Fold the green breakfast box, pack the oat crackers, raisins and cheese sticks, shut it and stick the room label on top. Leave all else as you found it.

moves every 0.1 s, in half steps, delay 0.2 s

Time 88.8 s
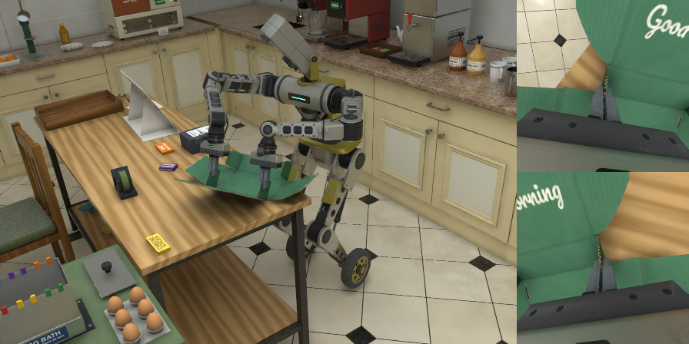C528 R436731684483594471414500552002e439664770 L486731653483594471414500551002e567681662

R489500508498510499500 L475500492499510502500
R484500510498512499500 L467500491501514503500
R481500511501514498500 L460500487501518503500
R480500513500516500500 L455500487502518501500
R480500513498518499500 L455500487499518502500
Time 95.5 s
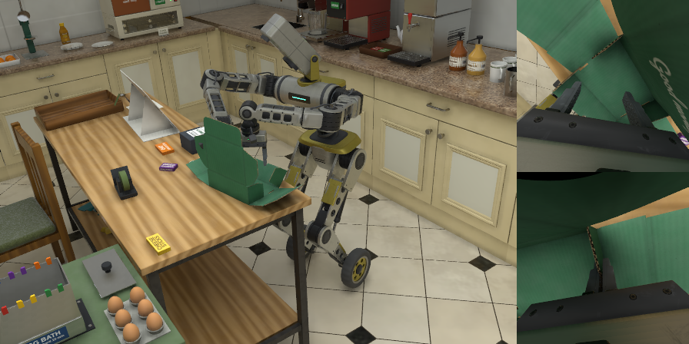C528 R441742702486598486430500572002e435664776 L480717672500600500400500499076e552674667

L529520463501452498500
L520524472501464498500
L511518483500480500500
L504510491500492500500
hold
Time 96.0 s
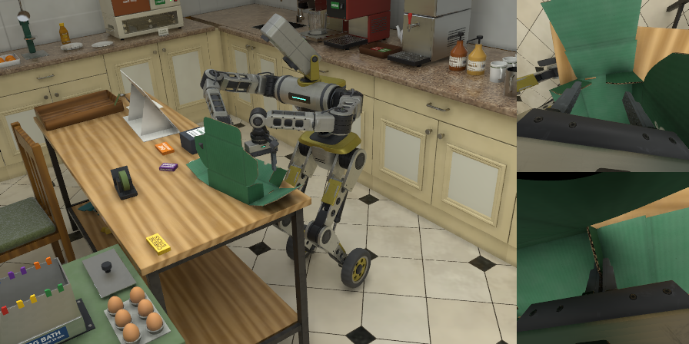C528 R441742702486598486430500572002e435664776 L488722662501600500410501457076e559677664

hold
L498504499500500500500
hold
hold
hold
hold
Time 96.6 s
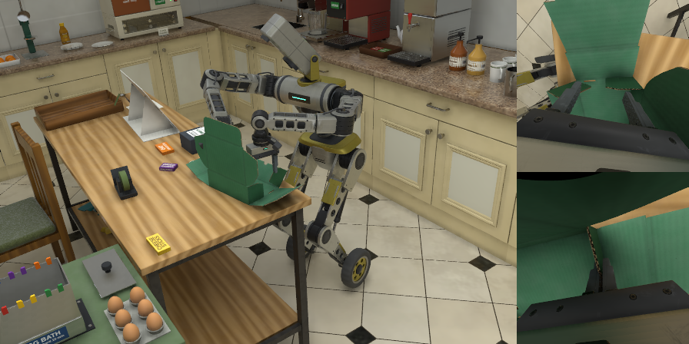C528 R441742702486598486430500572002e435664776 L488722662500600500411500455076e559677664

L497502496
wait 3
L498516495
L499526493500502500500
L501530494
L500528496
